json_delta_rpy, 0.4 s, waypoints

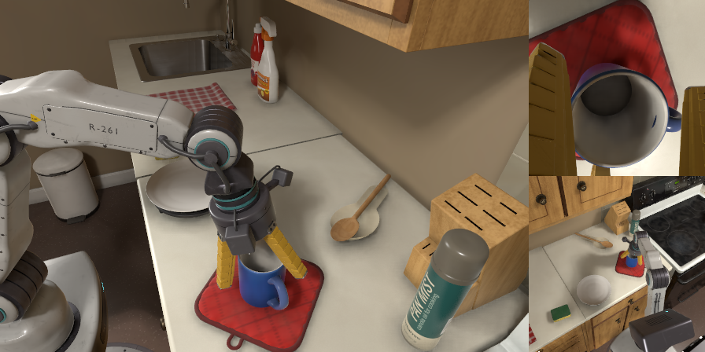R 473 -173 80, 23 -10 -97, 57 -79 21, 101. Camera 329 -511 536, 31 74 -60, 92 -38 1

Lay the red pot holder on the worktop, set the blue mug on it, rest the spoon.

{"arm": {"position": {"x": -14.8, "y": 6.7, "z": 62.6}, "rotation": {"roll": -0.1, "pitch": 0.0, "yaw": 0.1}, "grip": 0.99}}
